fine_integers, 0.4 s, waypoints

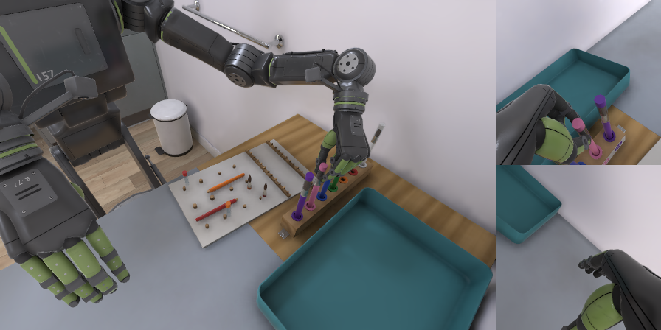R 523 -132 245, 0 0 -100, 100 0 0, 96, tips 15 -12 123, 21 106 124, 4 106 125, -13 107 122, -28 104 102. L 636 274 171, -15 -30 -94, -87 49 -1, 2, tips 16 -34 124, 16 -57 125, 7 -45 63, -10 -43 56, -22 -41 51. Base. Camera 769 -98 570, -48 49 -73, 70 71 2
52286,-13179,24513,-22212,-22206,4,9600,1495,-1203,12306,2111,10564,12424,395,10632,12533,-1255,10667,12163,-2815,10435,10223,63590,27393,17066,14397,-24552,2618,212,1594,-3382,12385,1593,-5686,12548,690,-4503,6276,-1024,-4251,5597,-2184,-4132,5094,0,0,0

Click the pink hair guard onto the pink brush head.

52450,-13093,24439,-22201,-22199,32,9600,1492,-1200,12307,2112,10562,12425,393,10631,12533,-1256,10666,12164,-2816,10434,10224,63521,27470,16744,14393,-24481,2418,216,1592,-3159,12389,1612,-5894,12553,686,-4514,6283,-1063,-4203,5575,-2139,-4132,5083,-6,11,-2
